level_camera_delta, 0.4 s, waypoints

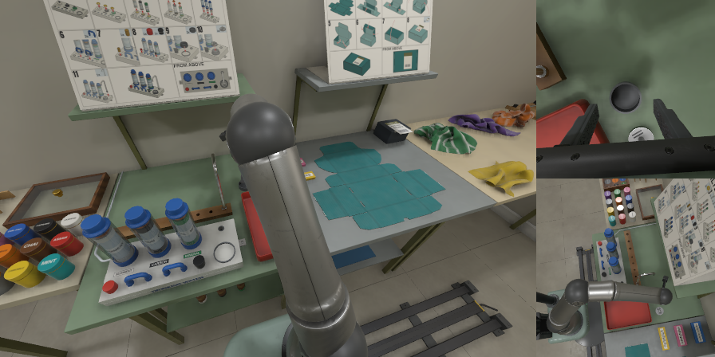R -89 526 587, -17 99 0, 6 1 100, 71. Base. Camera 602, 0 69 73, 100 0 0

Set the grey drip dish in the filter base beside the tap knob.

R499506500501500500500 B500500500
